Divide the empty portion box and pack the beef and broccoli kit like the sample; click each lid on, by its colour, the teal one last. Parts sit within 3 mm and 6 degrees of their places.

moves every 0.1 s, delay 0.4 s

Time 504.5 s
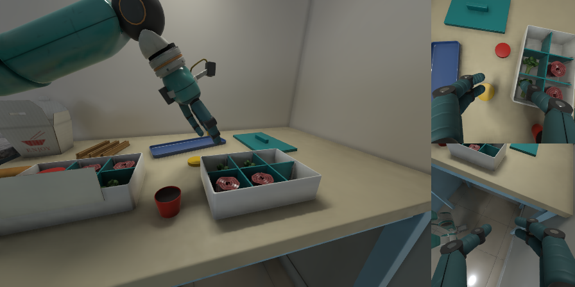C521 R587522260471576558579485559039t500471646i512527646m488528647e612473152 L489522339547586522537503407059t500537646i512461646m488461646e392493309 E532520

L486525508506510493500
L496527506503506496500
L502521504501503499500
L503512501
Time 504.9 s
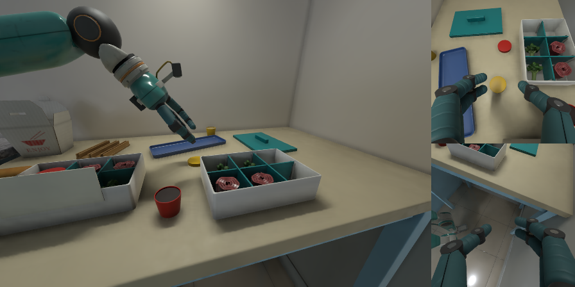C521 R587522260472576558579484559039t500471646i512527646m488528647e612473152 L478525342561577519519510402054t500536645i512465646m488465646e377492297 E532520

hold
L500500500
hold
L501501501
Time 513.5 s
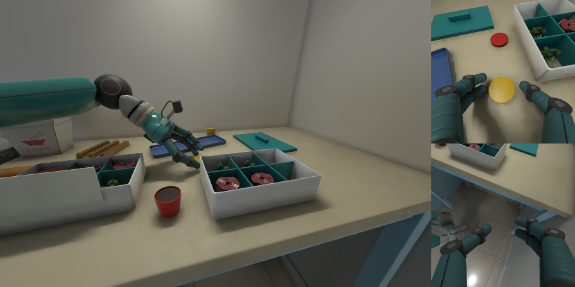C521 R587522260472576558579484559039t500471646i512527646m488528647e612473153 L482541345572569508502510400056t500537645i512464646m488463647e381506295 E532520

L500501501501505497500
L500502500501504498500
L500502501500504498500
L499503501500503498500
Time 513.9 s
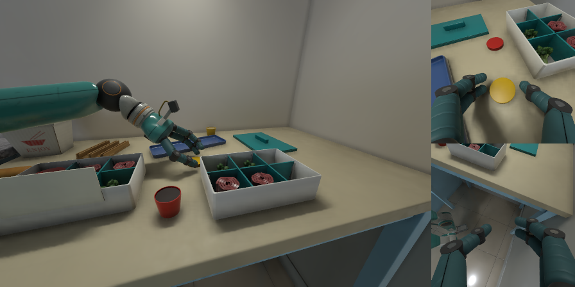C521 R587522260472577558579485559039t500471646i512527646m488528647e612473153 L482540345576565501493510401056t500537645i512464646m488464647e382508295 E532520

L500502501500503498500
L500502500500503498500
L500502500501503498500
L499503501501503498500
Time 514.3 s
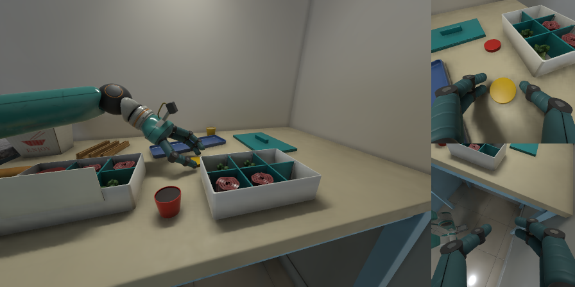C521 R587522260472577558579485559039t500471646i512527646m488528647e612473153 L482541346578562497487511401056t500537645i512464646m488464647e384510294 E532520

L499502501500504498500
L500502500500504498500
L500502500501503498500
L500502500500503498500
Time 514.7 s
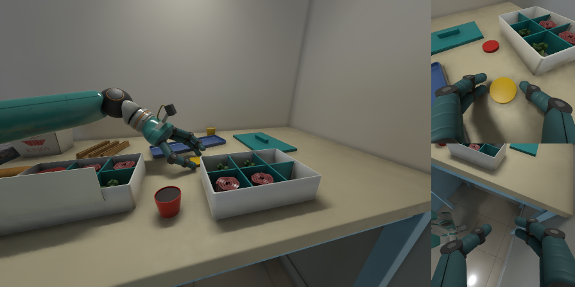C521 R587522260472577558579485559039t500471646i512527646m488528647e612473152 L482542346580560494483513402056t500537645i512464646m488464647e385512294 E532520

L500502501500502499500
hold
hold
hold
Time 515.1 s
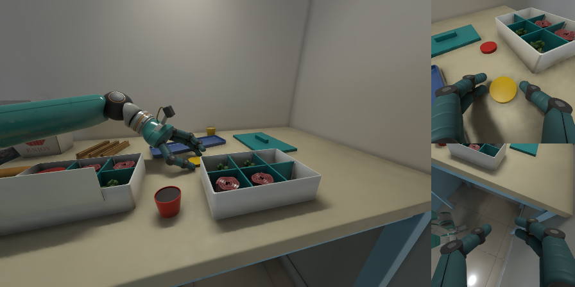C521 R587522260472576558579484559039t500471646i512527646m488528647e612473152 L482542346582557490479513403056t500537645i512464646m488464647e386513294 E532520

L500502500t500496500i500504500m500504500
Lt500490500i500505500m500510500
Li500505500m500505500
L500502500500500500500t500495500i500505500m500505500
Lt500501500i500505500m500501500
Lt500499500i500501500
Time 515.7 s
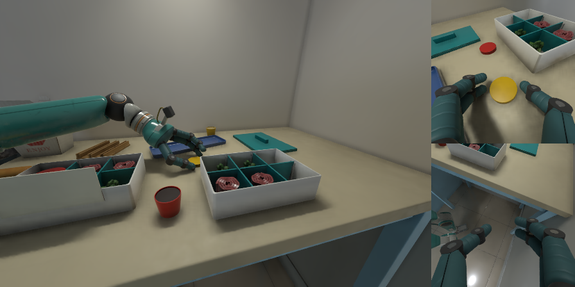C521 R587522260472577558579485559039t500471646i512527646m488528647e612473153 L482542346582557489478513403053t500536645i512466647m488466647e387514295 E532520

Lt500495499i500502499m500504499
Lt500493499m500505499
Li500502500
Lm500506499
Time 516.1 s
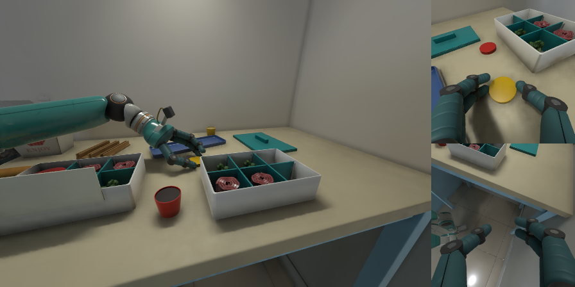C521 R587522260472577558579485559039t500471646i512527646m488528647e612473153 L482543346582556489478513403042t500530645i512472646m488469647e387514295 E532520

hold
Li500501500
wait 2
L500500500
L500498500
L500495500
L500491500t500494499i500501500m500508499
L499487500
L499482500
L500472502
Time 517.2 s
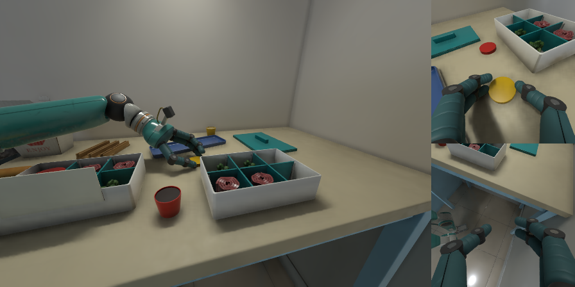C521 R587522260472577558579485559039t500471646i512527646m488528647e612473153 L482542346582557489478513403040t500529645i512474646m488468647e387513295 E532520

L500465505499498500500t500497499i500499500m500507499
L501466516499494501500
L501473529500489501500
L502485540500485500500m500506499
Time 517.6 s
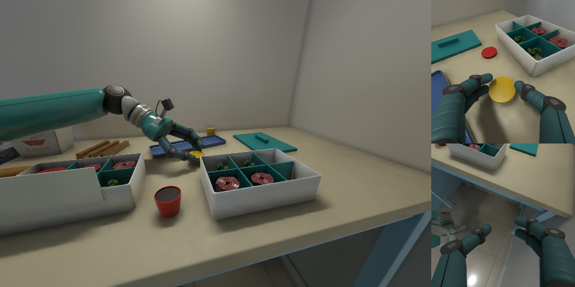C521 R587522260472577558579484559039t500471646i512527646m488528647e612473153 L482535346582557489478513403039t500528645i512475646m488468647e386510296 E532520

L503496544500483499500
L504502546500482500500
L503502546500482500500t500496499m500507499
L503502545500482500500t500495499i500501500
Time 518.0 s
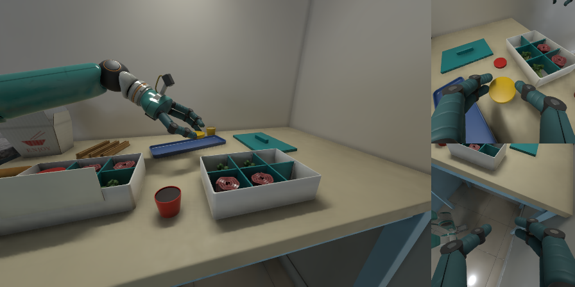C521 R587522260472577558579484559039t500471646i512527646m488528647e612473153 L482522355582557498489513401040t500529645i512474646m488468647e387504301 E532520

L503502546501482500500t500494499m500508499
L504502546501481500500
L504503545500482500500e519494514
L504506543500483500500t500495499m500508498
